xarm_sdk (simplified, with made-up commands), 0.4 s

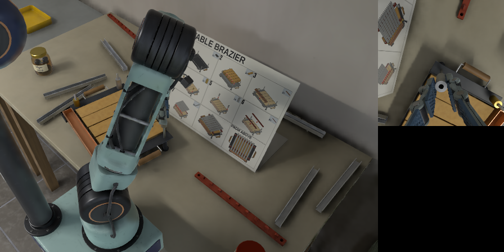R 378 178 164, 0 0 -100, -83 -55 0, 20. Base. Camera -159 -428 963, 51 47 -72, 68 -73 1
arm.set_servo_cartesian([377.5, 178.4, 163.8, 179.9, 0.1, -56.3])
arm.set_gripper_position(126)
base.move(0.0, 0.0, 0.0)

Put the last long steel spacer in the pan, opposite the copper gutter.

arm.set_servo_cartesian([377.4, 178.3, 130.5, 179.9, 0.1, -56.3])
arm.set_gripper_position(58)
base.move(0.0, 0.1, 0.0)
